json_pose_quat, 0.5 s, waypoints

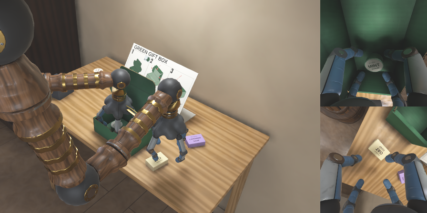R 600 -261 117, 6 -3 -100, 98 -21 7, 99, tips 0 -59 179, 59 0 179, 0 60 179, -60 0 179. L 640 58 37, 9 17 -98, -71 -68 -18, 89, tips 0 54 179, 55 0 179, 0 -54 179, -55 0 179. Base. Camera -106 -717 943, 65 47 -60, 62 -78 7
{"right": {"position": [0.600, -0.261, 0.117], "rotation": [0.030, 0.777, 0.628, 0.015], "gripper": 0.099, "thumb": [0.000, -0.059, 0.179], "index": [0.059, 0.000, 0.179], "middle": [0.000, 0.060, 0.179], "ring": [-0.060, 0.000, 0.179]}, "left": {"position": [0.640, 0.058, 0.037], "rotation": [0.096, -0.918, 0.386, -0.008], "gripper": 0.089, "thumb": [0.000, 0.054, 0.179], "index": [0.055, 0.000, 0.179], "middle": [0.000, -0.054, 0.179], "ring": [-0.055, 0.000, 0.179]}, "base": [0.000, 0.000, 0.000]}

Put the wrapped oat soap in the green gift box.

{"right": {"position": [0.599, -0.230, 0.076], "rotation": [0.029, 0.778, 0.628, 0.014], "gripper": 0.100, "thumb": [0.000, -0.060, 0.178], "index": [0.060, 0.000, 0.179], "middle": [0.000, 0.059, 0.178], "ring": [-0.059, 0.000, 0.178]}, "left": {"position": [0.634, 0.058, 0.094], "rotation": [0.093, -0.919, 0.382, -0.011]}}
